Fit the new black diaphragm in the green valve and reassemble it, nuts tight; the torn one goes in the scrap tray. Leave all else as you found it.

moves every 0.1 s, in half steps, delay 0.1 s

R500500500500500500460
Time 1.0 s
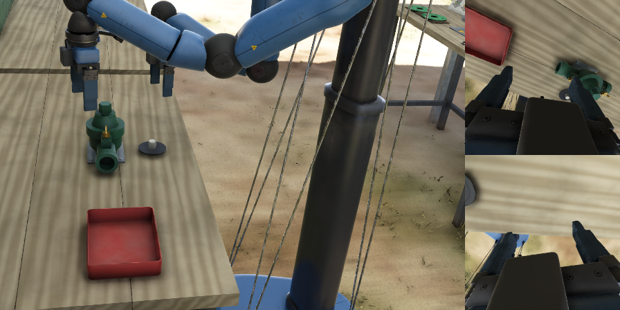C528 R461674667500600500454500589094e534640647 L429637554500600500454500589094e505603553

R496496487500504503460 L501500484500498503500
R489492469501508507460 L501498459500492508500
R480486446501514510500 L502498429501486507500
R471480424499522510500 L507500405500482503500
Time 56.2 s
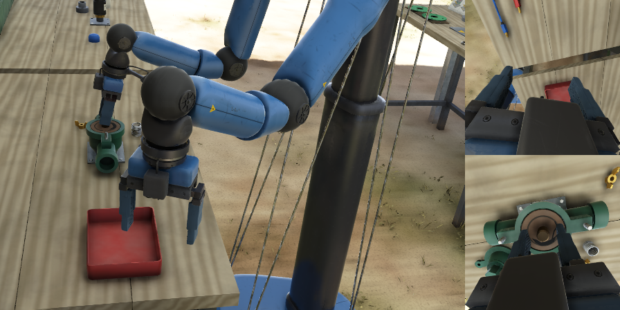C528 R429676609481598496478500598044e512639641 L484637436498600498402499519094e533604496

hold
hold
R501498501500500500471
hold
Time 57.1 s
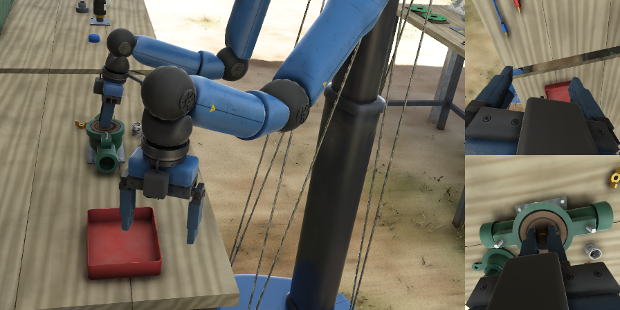C528 R429679610481598496478500598020e512639641 L484637436498600498402499519094e533604496

R500454500
R500458500
R500474500
hold
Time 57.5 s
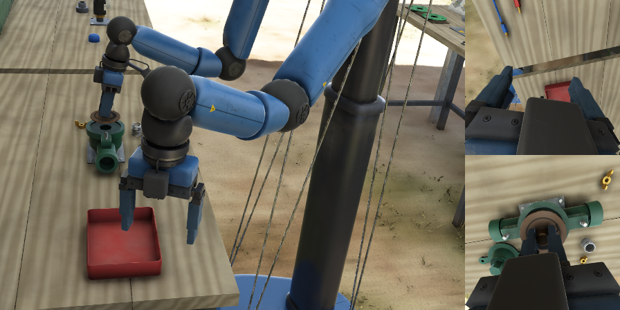C528 R429670609481598496478500598020e510638640 L484637436498600498402499519094e533604496

hold
hold
R507500479500494500500
R514500455500488500500
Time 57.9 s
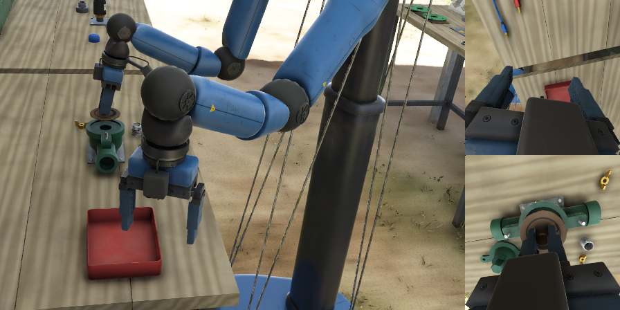C528 R429669609481598496478500598020e510638640 L484637436498600498402499519094e533604496

R519500429500482500500
R525500409500478500500
R528500401500476500500
R528502401499474499500
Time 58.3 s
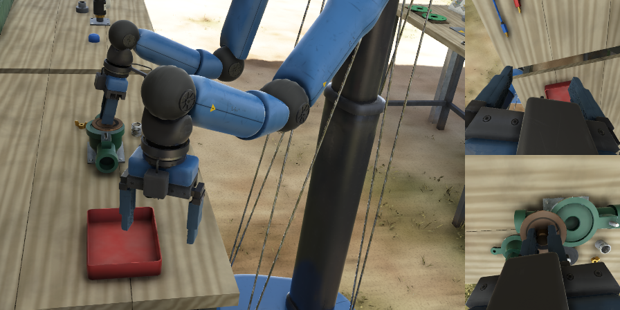C528 R434669592482598494464499593020e509637636 L484637436498600498402499519094e533604496

R526506402497474500500
R528510404497476500500
R528514404500476500500
R528518404501474499500
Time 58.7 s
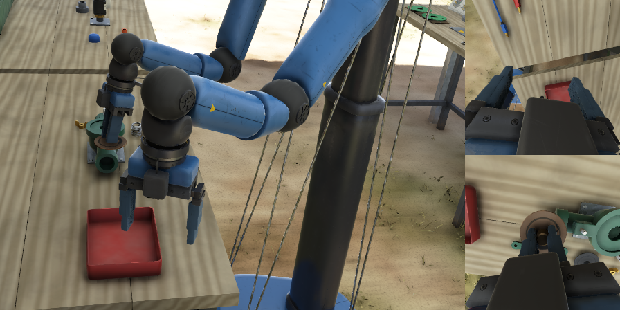C528 R440671570483598490447500585020e507636629 L484637436498600498402499519094e533604496

R528520404499474499500
R528520404499476499500
R528520404500476500500
R526520405499474501500
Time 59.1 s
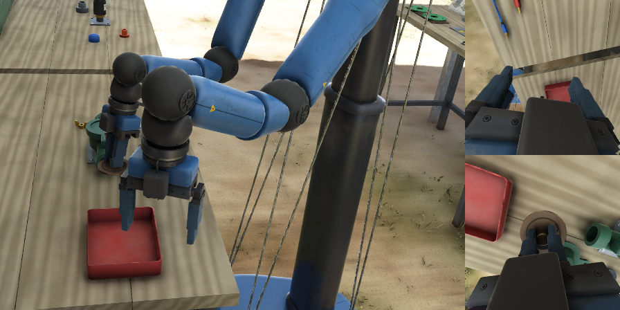C528 R446676549486598488432500573020e504632619 L484637436498600498402499519094e533604496

R526520405497474500500
R528520404497476500500
R526518405497476500500
R525518412499476501500
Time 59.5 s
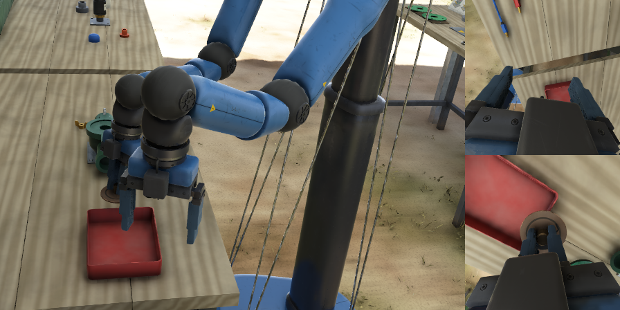C528 R452681527489598485419500559020e502625606 L484637436498600498402499519094e533604496

R519514429499482501500
R514510449497488500500
R507504476499494499500
hold
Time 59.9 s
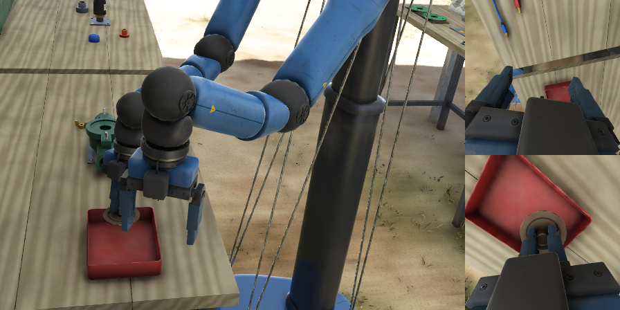C528 R456684513491598483412500548020e500616594 L484637436498600498402499519094e533604496

hold
hold
hold
hold
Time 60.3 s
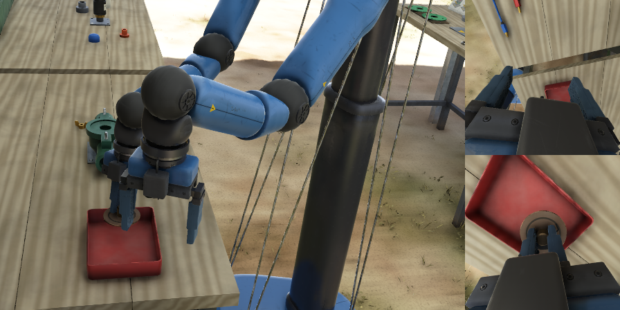C528 R456684513491598482412500548020e499616593 L484637436498600498402499519094e533604496

R499500499
hold
hold
hold
R500514500
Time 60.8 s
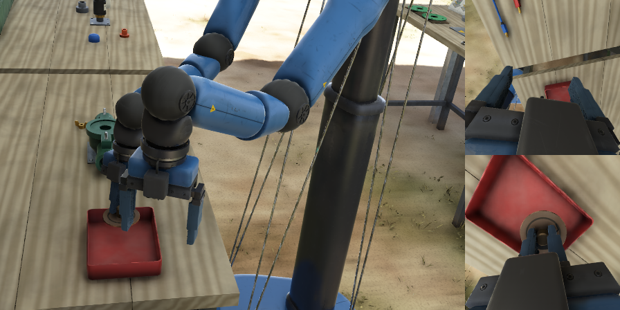C528 R456684513491598482412500548020e499615593 L484637436498600498402499519094e533604496

R500530500
R500538500
R500540500
R500536500
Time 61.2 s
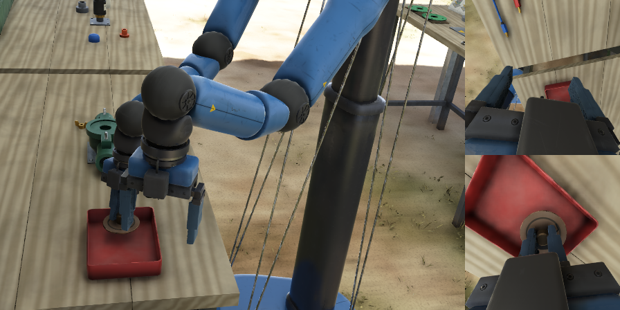C528 R456690513491598483412500548020e499614592 L484637436498600498402499519094e533604496

R501528501500500500524
R500514500
hold
hold
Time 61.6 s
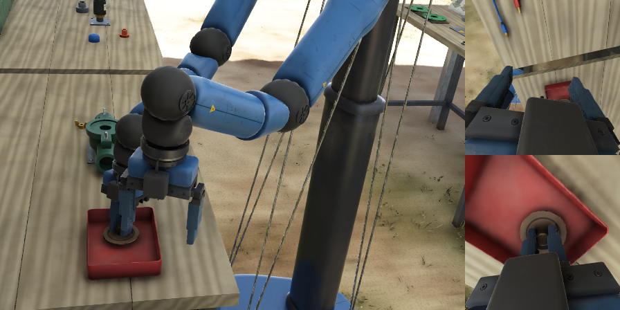C528 R456696513491598483412500548020e497611589 L484637436498600498402499519094e533604496

R501500501
hold
hold
hold
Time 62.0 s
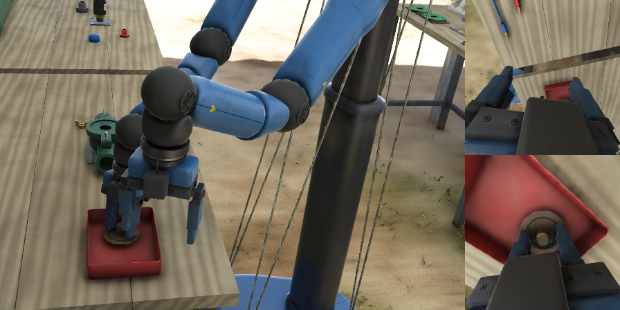C528 R456696513491598483412500548044e497611590 L484637436498600498402499519094e533604496

hold
hold
R501498501
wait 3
R502480516500502500500
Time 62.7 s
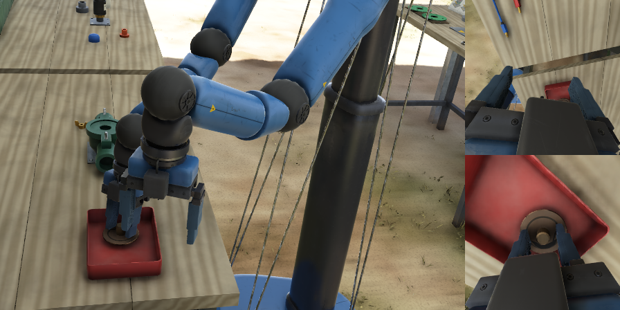C528 R456696513491598483412500548044e498612590 L484637436498600498402499519094e533604496

R502462535501508499500
R502458566503516497500
R503460590503520497500
R506470607504524496500
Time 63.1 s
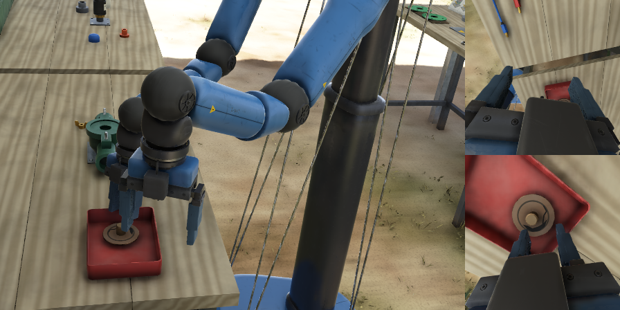C528 R456688523491598485416501555044e501621599 L484637436498600498402499519094e533604496

R505480612506526494500
R505486612507526496500
R505488612506526497500
R505486612506528497500
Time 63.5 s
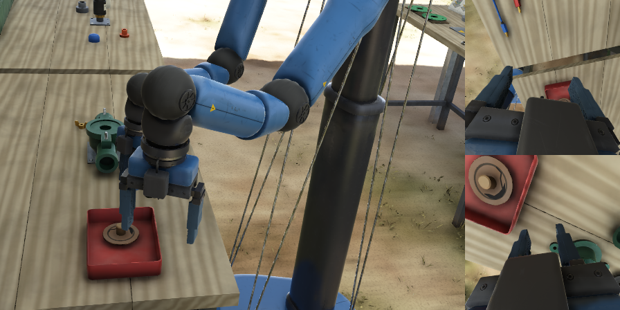C528 R458684547491599489428501570044e508632617 L484637436498600498402499519094e533604496

R505486612507528496500
R506490613506526494500
R505494615504526496500
R505500615504526496500
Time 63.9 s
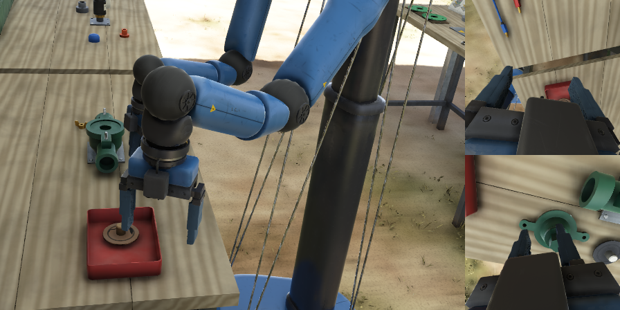C528 R458681569493600494442501581044e515638631 L484637436498600498402499519094e533604496

R505504612506526494500
R506512610506526494500
R506522607503526494500
R506528605503526494500
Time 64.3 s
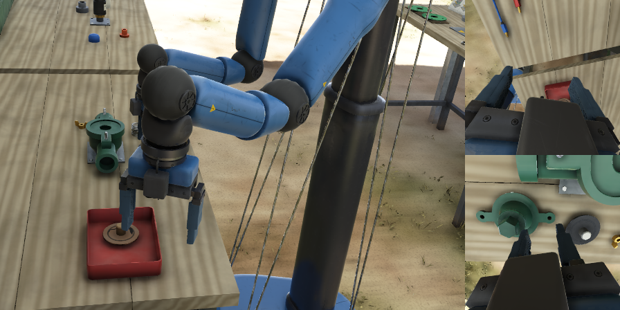C528 R460683596496600498461500592044e523640643 L484637436498600498402499519094e533604496

R506530602503524494500
R505526583503520497500
R503518557503514497500
R502510530
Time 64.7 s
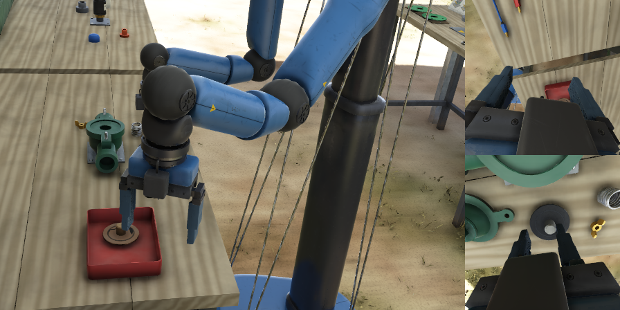C528 R461689616500600499477501597044e532640650 L484637436498600498402499519094e533604496

hold
R500500500501502501500
hold
R500500500500500500500
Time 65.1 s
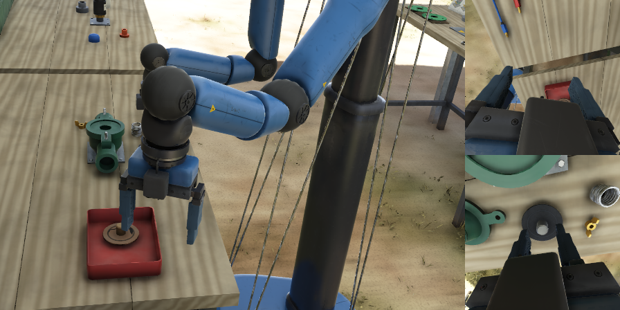C528 R461690618500600500479500598044e533640650 L484637436498600498402499519094e533604496

R500502500
R500516500
R501528499500500500486
R501532499
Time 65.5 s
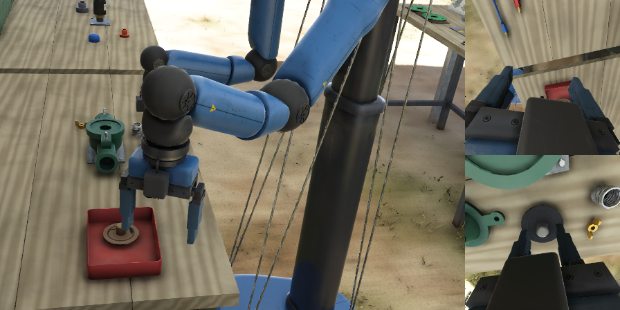C528 R461692618500600500479500598044e533640650 L484637436498600498402499519094e533604496

R500530500
R501518501
hold
hold
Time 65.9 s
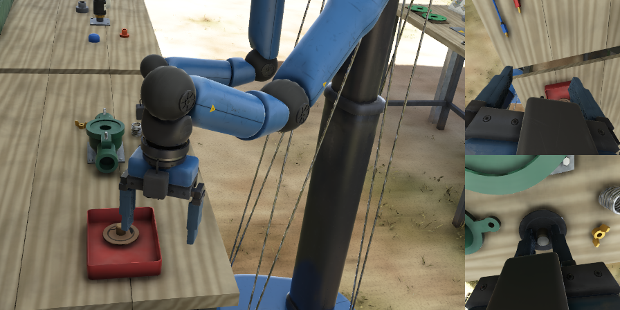C528 R461697618500600500479500598030e534640650 L484637436498600498402499519094e533604496

R500500500500500500470
hold
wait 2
R500498500
R500484500
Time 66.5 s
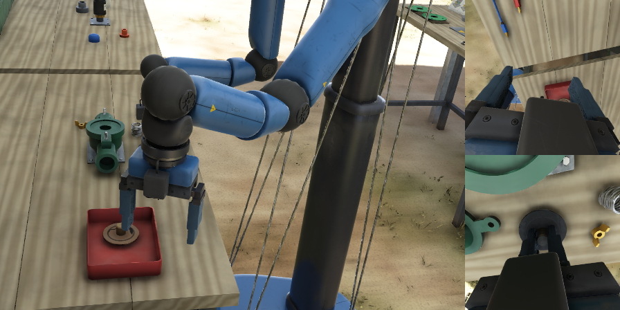C528 R461697618500600500479500598020e534640650 L484637436498600498402499519094e533604496

R500470500
R500466500
R501468501
R500480500
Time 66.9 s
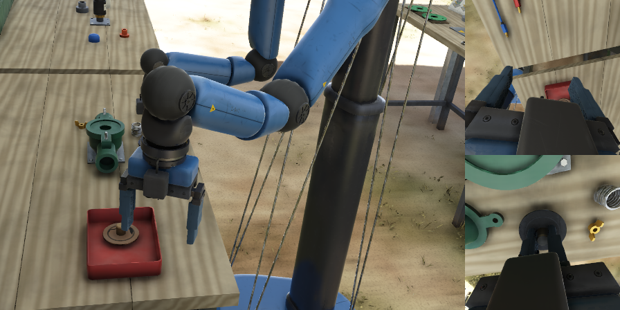C528 R461692618500600500479500598020e534640650 L484637436498600498402499519094e533604496

R500494500
hold
hold
R493480499
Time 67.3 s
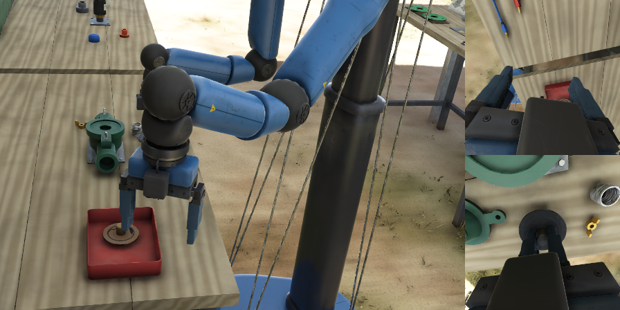C528 R461690618500600500479500598020e533640650 L484637436498600498402499519094e533604496

R484460496
R472440492
R458430489
R438440483499500501500
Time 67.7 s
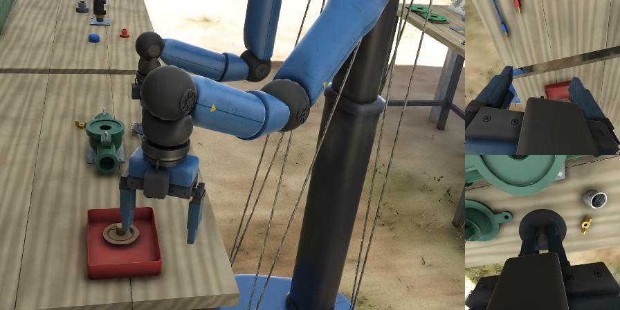C528 R458682617500600500479500598020e529641648 L484637436498600498402499519094e533604496

R421460481499500504500
R411476479
R412488478501500499500
R429500483
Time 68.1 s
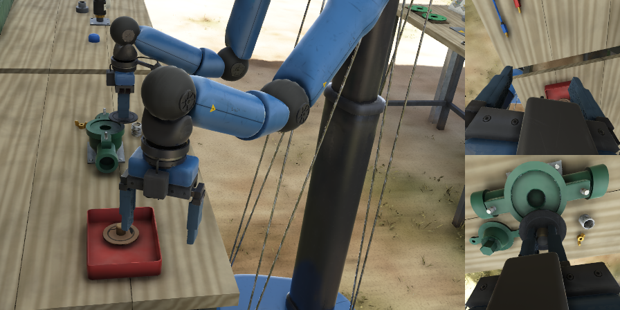C528 R439672612499600499479500598020e512639641 L484637436498600498402499519094e533604496

R450510488
R473522493500500500500
R493530499
R501530501
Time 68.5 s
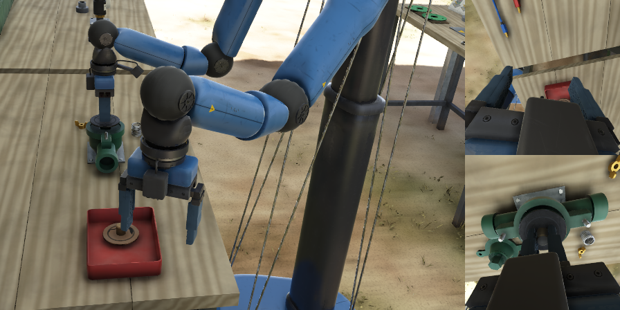C528 R429675610500600500479500598020e501636638 L484637436498600498402499519094e533604496

R503522500
R501512501
R500504500
hold
hold
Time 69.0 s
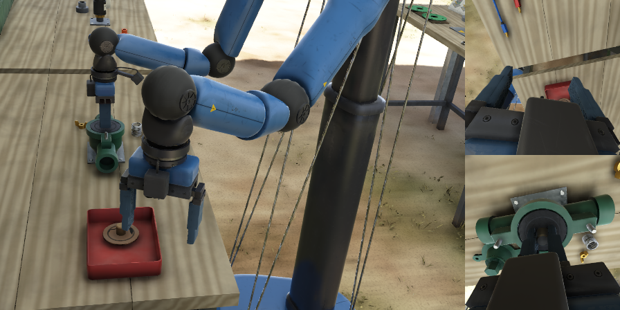C528 R429679610500600500479500598020e502636638 L484637436498600498402499519094e533604496

R500502500500500500524
hold
hold
hold
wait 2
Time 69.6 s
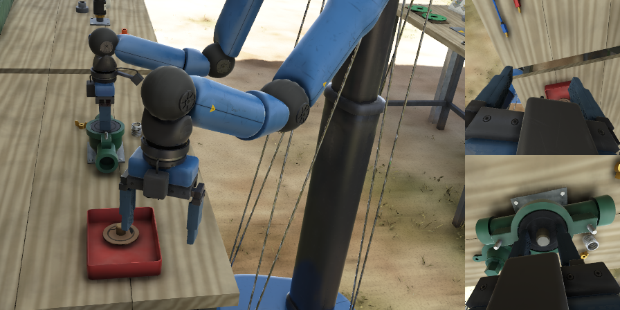C528 R429680610500600500479500598043e502636638 L484637436498600498402499519094e533604496

R504488504499500501510
R507468513
R517462534500500506500
R533474563497500511500
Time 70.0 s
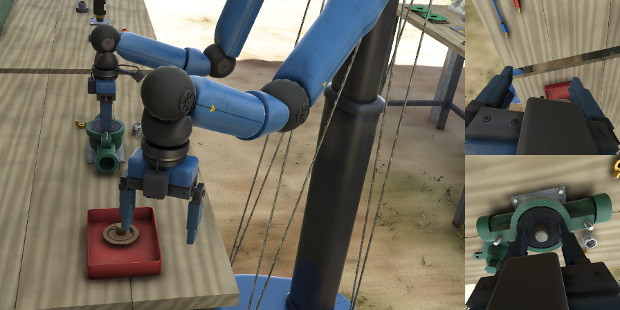C528 R430678610500600500479500598054e503636638 L484637436498600498402499519094e533604496

R543502582497500514500
R546528585497500514500
R543548579497500514500
R539560572499500513500
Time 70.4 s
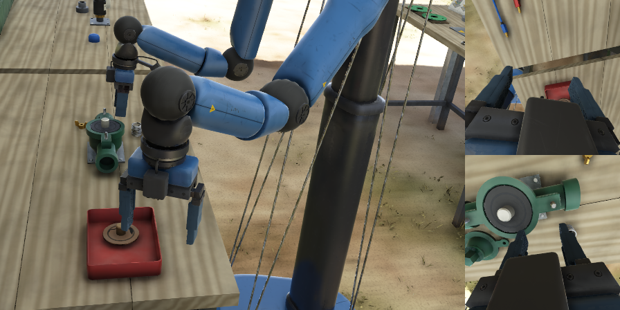C528 R438676627490599497479500598054e519640646 L484637436498600498402499519094e533604496

R530558561500500511500
R521546544500500508500
R514528525
R507512510500500503500
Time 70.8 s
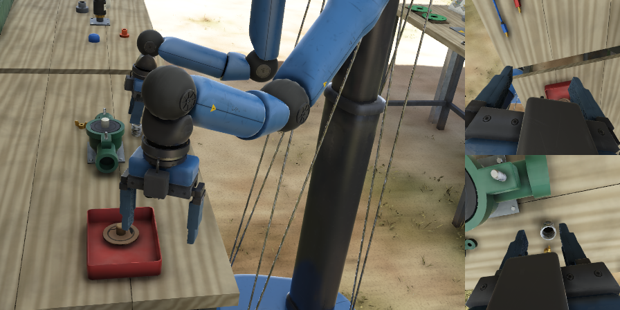C528 R445688640481598496478500598054e535640649 L484637436498600498402499519094e533604496

hold
hold
hold
R500514503
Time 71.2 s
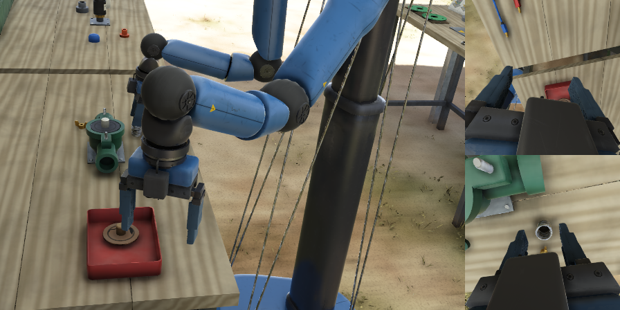C528 R446690641480598496478500598054e537640649 L484637436498600498402499519094e533604496

R500530503500500500485
R501534501
R500530500
R500518500
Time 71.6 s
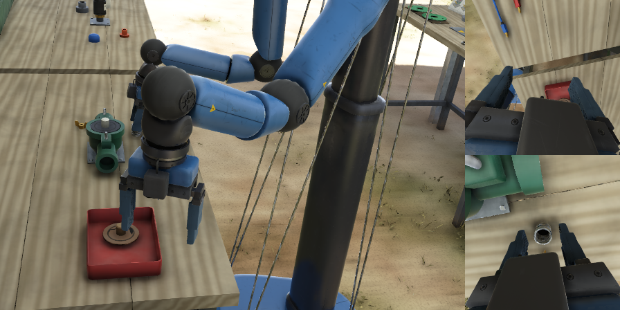C528 R446695642480598496478500598047e537640649 L484637436498600498402499519094e533604496

hold
hold
R501500501500500500461
hold
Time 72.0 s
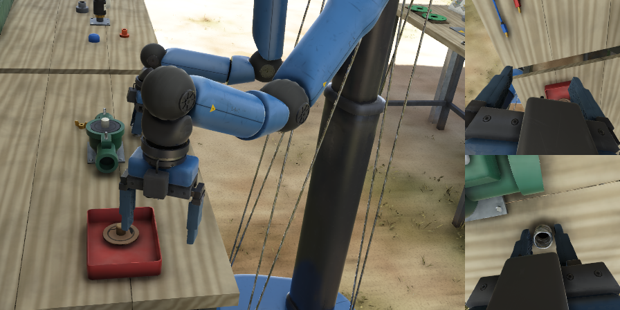C528 R446697642480598496478500598039e537640649 L484637436498600498402499519094e533604496

hold
hold
R500496500
R500484500
R500470500
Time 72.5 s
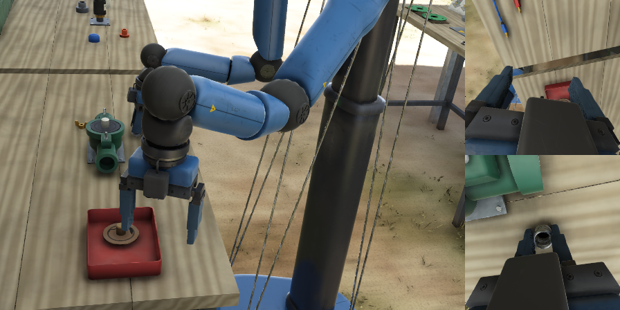C528 R446697642480598496478500598029e537640649 L484637436498600498402499519094e533604496

R500466500
R500468500
R500480500
hold
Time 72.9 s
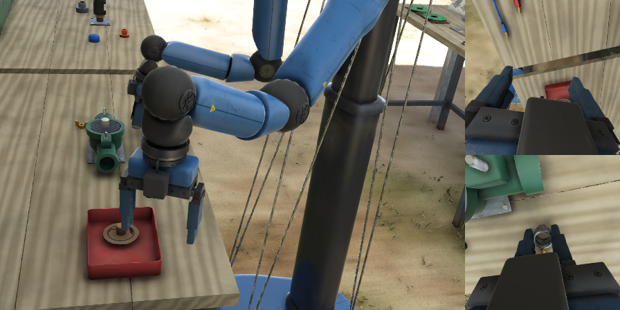C528 R446690642480598496478500598029e537640649 L484637436498600498402499519094e533604496

hold
hold
R493484484
R484466468
R476450453
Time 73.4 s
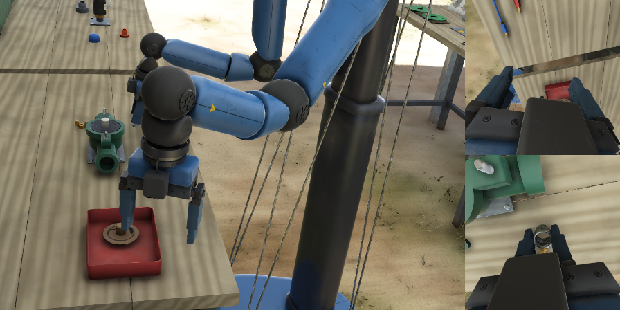C528 R445688640480598496479500598029e536640649 L484637436498600498402499519094e533604496

R469438441
R461436431499500499500
R460440427
R460450424
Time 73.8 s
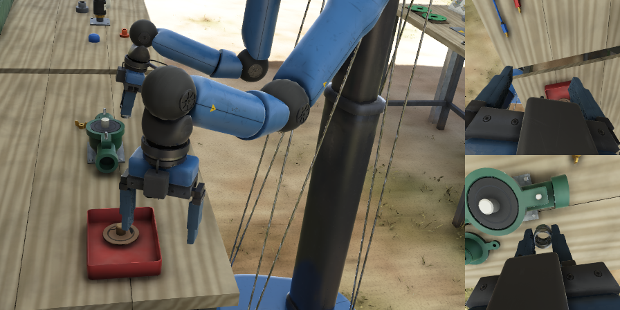C528 R440677630480598496479500598029e525640647 L484637436498600498402499519094e533604496

R459460425
R467484439
R479508459
R490528482
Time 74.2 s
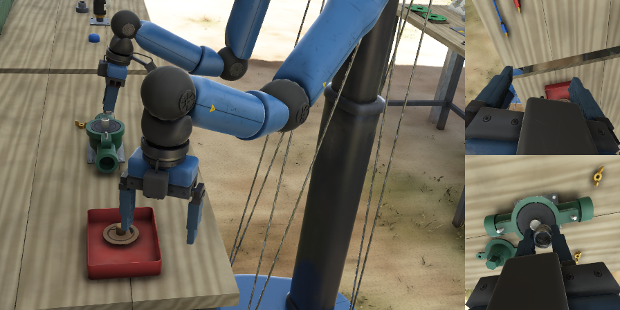C528 R430668612481598496479500598029e511638641 L484637436498600498402499519094e533604496

R499536496
R501532501
R501524501
R500512500
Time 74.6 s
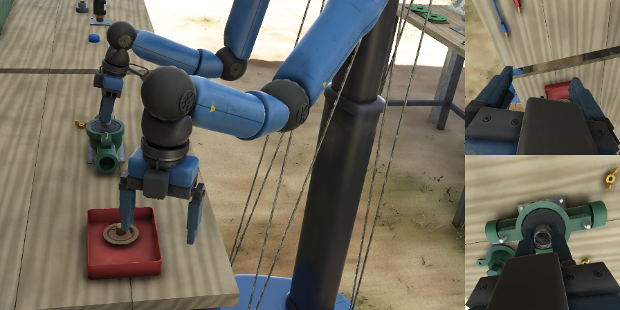C528 R429675610481598496479500598029e512639641 L484637436498600498402499519094e533604496

R500504500
hold
hold
R500502500500500500525
